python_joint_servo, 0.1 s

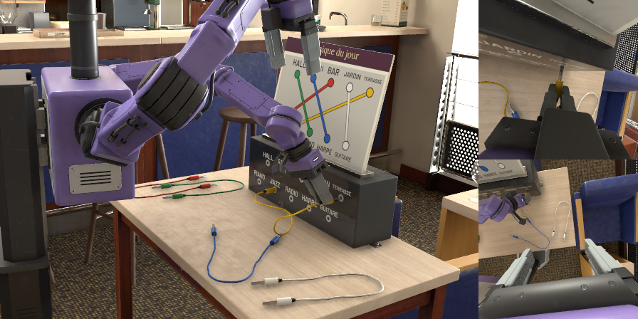R joints 161 65 67 95 49 157 -51, 398 -366 481, 25 3 -97, 25 -97 4, 94. L joints 105 -12 65 63 76 61 -101, 585 -176 123, 46 -22 -86, 20 -92 34, 12. Torso joints 732. Base. Camera -89 -1396 644, 33 90 -30, 94 -34 3
right.servo_j([2.804, 1.140, 1.169, 1.651, 0.858, 2.738, -0.890])
right.gripper.move(0.094)
left.servo_j([1.838, -0.216, 1.126, 1.092, 1.327, 1.062, -1.756])
left.gripper.move(0.012)
torso.move(0.732)
base.move(0.000, 0.000, 0.000)

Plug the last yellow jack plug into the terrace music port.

right.servo_j([2.800, 1.138, 1.171, 1.649, 0.860, 2.736, -0.889])
left.servo_j([1.825, -0.220, 1.127, 1.056, 1.338, 1.063, -1.789])
left.gripper.move(0.000)
